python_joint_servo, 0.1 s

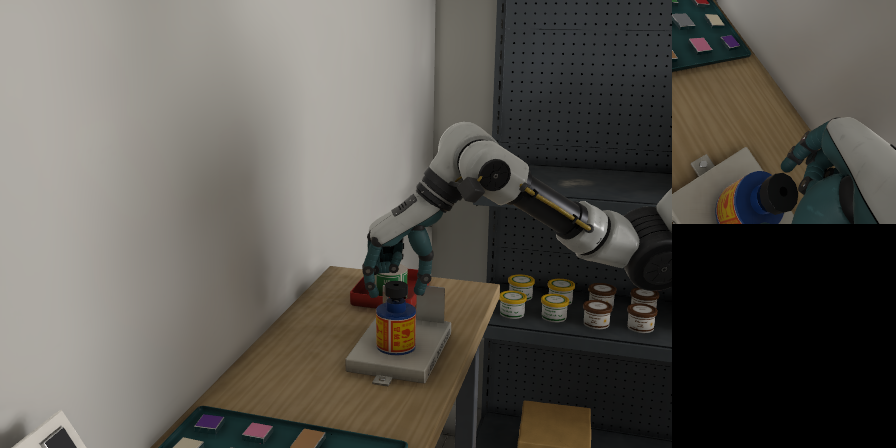R joints 25 20 100 15 -88 10, 542 -351 116, 0 0 -100, 99 -14 0, 33, tips 15 14 124, 15 80 125, 7 44 74, -10 40 65, -21 39 59. Torso joints 418. Base. Camera 861 738 589, -20 -93 -31, -98 21 -2
arm.servo_j([0.436, 0.349, 1.744, 0.256, -1.527, 0.172])
arm.gripper.move(0.033)
arm.move_thumb(0.015, 0.014, 0.124)
arm.move_index(0.015, 0.080, 0.125)
arm.move_middle(0.007, 0.044, 0.074)
arm.move_ring(-0.010, 0.040, 0.065)
arm.move_little(-0.021, 0.039, 0.059)
torso.move(0.418)
base.move(0.000, 0.000, 0.000)

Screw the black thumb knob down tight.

arm.servo_j([0.424, 0.351, 1.762, 0.257, -1.533, 0.181])
arm.move_thumb(0.014, 0.014, 0.124)
